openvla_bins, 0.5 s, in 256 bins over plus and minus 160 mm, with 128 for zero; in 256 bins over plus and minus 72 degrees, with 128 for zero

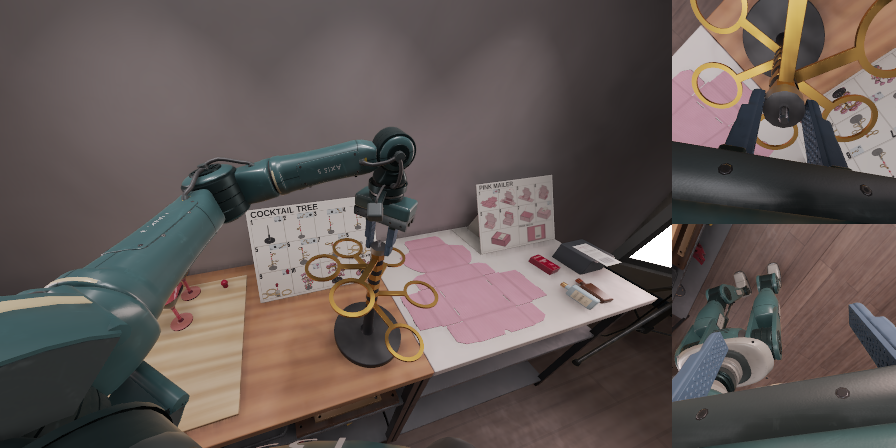R 305 171 85, 0 83 56, 90 24 -35, 110. L 94 47 491, 0 83 56, -81 -33 49, 34. Base. Head 25 34. Camera 661, 0 -83 -56

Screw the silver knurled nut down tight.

128 128 128 128 128 128 255 128 128 128 128 172 158 57 128 128 128 128 128
